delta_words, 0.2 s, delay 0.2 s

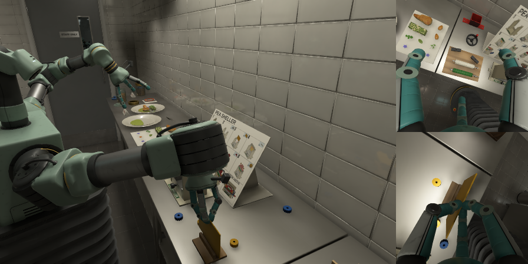R 19 502 586, 17 91 -39, -92 0 -39, 0, tips 0 -8 145, 4 4 146, -5 4 144. L -314 271 1206, 51 82 27, 86 -44 -28, 142, tips 0 82 147, 71 -41 147, -71 -41 147. Base. Camera 618, -1 37 93, 100 2 0

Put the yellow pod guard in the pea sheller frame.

R left 1 up 9 tipaway 0 open 47t500532475i465478459m535478461 L right 0 B500500500
